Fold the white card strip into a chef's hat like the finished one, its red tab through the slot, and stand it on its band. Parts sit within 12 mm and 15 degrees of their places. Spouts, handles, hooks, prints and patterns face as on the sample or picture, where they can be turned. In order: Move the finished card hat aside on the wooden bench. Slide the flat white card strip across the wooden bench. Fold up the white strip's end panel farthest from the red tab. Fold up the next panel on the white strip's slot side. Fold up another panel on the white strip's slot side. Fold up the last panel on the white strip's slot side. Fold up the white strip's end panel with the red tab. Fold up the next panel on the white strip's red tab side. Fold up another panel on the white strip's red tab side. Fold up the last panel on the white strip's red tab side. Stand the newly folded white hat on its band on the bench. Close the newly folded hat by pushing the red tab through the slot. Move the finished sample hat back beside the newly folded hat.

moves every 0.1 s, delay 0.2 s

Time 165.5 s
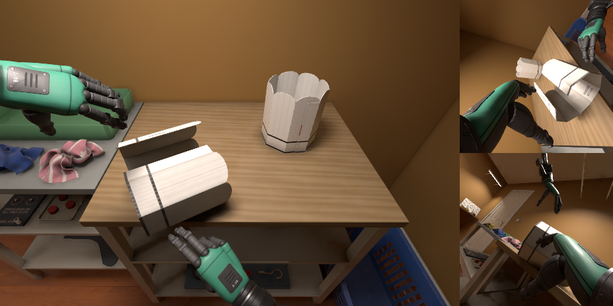C542 R477623306435549559464413532096t515488623i524606624m506607625r490540566l478539560e559604202 L437558333488585552402500478096t515512623i521396625m504394626r487393621l472396602e402475235 E500536

hold
hold
R501500500 L500501500
hold
hold
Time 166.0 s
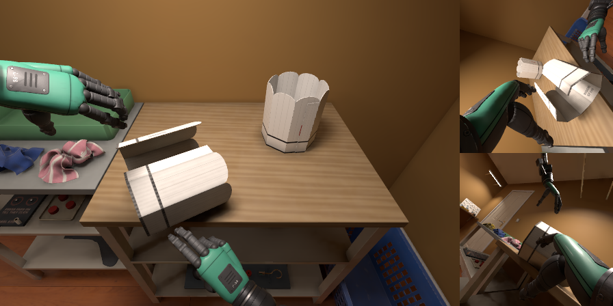C542 R477623306435549559464413532096t515488623i524606624m506607625r490540566l478539560e559604202 L436558333488585552402500478096t515512623i521396625m504394626r487393621l472396602e402475235 E500536

hold
hold
hold
hold
hold
hold
R500500500
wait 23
Li501499500r500508501l500502501
Li502499500m501500500r500537497l502520507
Li502499500m502500500r502562471l505551498
Lr503554452l507562471
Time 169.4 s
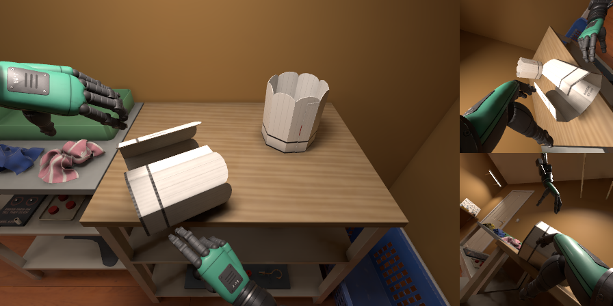C542 R477623306435549559464413532096t515488623i524606624m506607625r490540566l478539560e559604202 L436558333488585552402500478096t515512623i522395625m504394626r487399622l472398603e402475235 E500536

Lr502526451l505541452
Lr501505472l502514463
hold
Ll501500497
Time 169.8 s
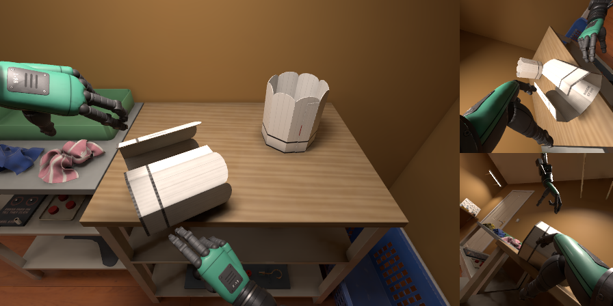C542 R477623306435549559464413532096t515488623i524606624m506607625r490540566l478539560e559604202 L436558333488585552402500478096t515512623i523395624m506394626r490460572l479463569e402475235 E500536

R501500499499500501500t500508502i500492502m500496501 Lt500497501i500505501m500503500l501499497
R508496498496499501500t500513502i500486502m500491501 Lt500492501i500510501m500508499
R516492498492499500500t500516501i500484501m500488500 Lt500488501i500514500m500511499l500499498
R525487499487498500500t500511500i500488500m500489500 Lt500488501i501511500m500511500
